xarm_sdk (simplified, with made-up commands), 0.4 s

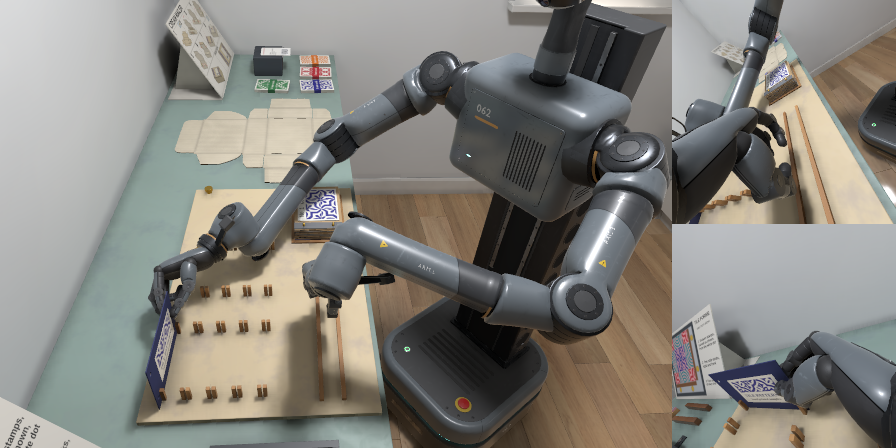R 796 -186 85, 54 73 -41, 81 -58 4, 0, tips 16 40 123, 24 52 125, 6 52 124, -13 40 64. L 538 -36 79, -2 0 -100, 36 93 -1, 12, tips 17 -26 107, 26 -67 109, 6 -44 74, -13 -40 67. Base. Camera 924 459 814, -48 -59 -65, -80 60 3
right.set_servo_cartesian([795.8, -185.9, 85.1, 174.6, -65.8, 59.4])
right.set_gripper_position(0)
right.move_thumb(16.5, 39.8, 122.6)
right.move_index(23.9, 52.3, 124.6)
right.move_middle(5.6, 52.4, 123.6)
right.move_ring(-13.1, 40.0, 63.9)
left.set_servo_cartesian([537.9, -36.0, 78.8, -179.4, -1.1, 158.9])
left.set_gripper_position(110)
left.move_thumb(16.7, -26.2, 107.3)
left.move_index(25.8, -66.7, 108.8)
left.move_middle(5.6, -43.6, 74.4)
left.move_ring(-13.1, -40.2, 66.6)
base.move(0.0, 0.0, 0.0)

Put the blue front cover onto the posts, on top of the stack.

right.set_servo_cartesian([795.3, -185.9, 118.3, 174.6, -65.8, 59.4])
right.move_thumb(20.6, 64.3, 110.7)
right.move_index(23.0, 37.9, 117.8)
right.move_middle(5.6, 41.0, 116.9)
right.move_ring(-13.2, 40.0, 59.5)
left.set_servo_cartesian([537.5, -36.5, 79.0, -179.5, -1.1, 158.9])
left.move_thumb(16.8, -25.6, 107.3)
left.move_index(25.3, -66.8, 108.7)
left.move_middle(5.6, -43.6, 74.5)
left.move_ring(-13.2, -40.4, 66.3)
